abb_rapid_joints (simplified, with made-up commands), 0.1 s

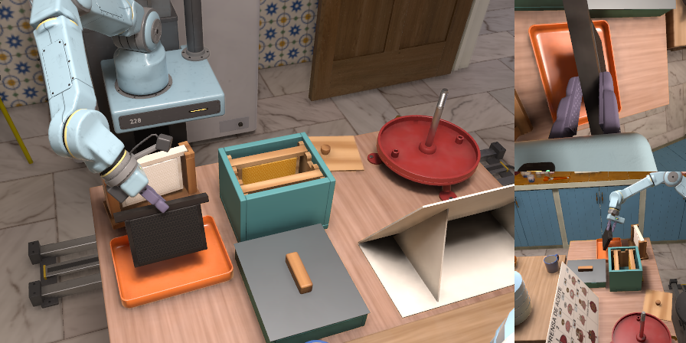R joints 32 50 32 73 4 59 40, 720 -57 174, 32 58 -75, 91 3 41, 20. Torso joints 483. Base. Camera 1419 -116 878, -70 25 -67, 31 95 2
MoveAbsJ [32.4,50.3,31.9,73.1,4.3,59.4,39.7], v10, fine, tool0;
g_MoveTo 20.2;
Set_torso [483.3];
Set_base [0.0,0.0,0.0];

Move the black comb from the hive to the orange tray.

MoveAbsJ [37.8,51.1,38.4,81.1,9.9,45.8,34.8], v400, fine, tool0;
g_MoveTo 13.9;
